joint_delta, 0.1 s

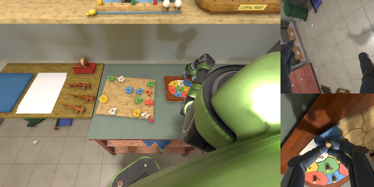R joints 58 30 70 34 -87 110, 438 -691 57, -6 -4 -100, -97 -24 7, 2, tips 0 -9 146, 12 14 147, -12 7 146. L joints 85 -12 113 0 -108 -64, 189 525 3, 59 14 -80, -72 -36 -60, 126, tips 0 75 145, 12 -74 147, -12 -74 147. Torso joints 625. Base. Head -32 56. Camera 92 -39 819, 47 -30 -83, -53 -85 0

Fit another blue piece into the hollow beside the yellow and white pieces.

R499498491498510494498t500503499i500496499m500501500 B500500500
